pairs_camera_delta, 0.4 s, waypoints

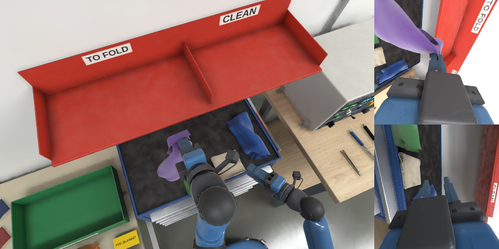R 243 175 848, -68 -42 60, -27 -62 -73, 36. L -8 56 630, -30 -47 83, -22 -81 -54, 2. Base. Camera 991, -2 -44 -90

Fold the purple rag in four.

R: position x=+0 y=+0 z=+0 grip=+1 | L: position x=+0 y=+0 z=+0 grip=-1 | base forward=+0 left=+0 turn_left=+0.0
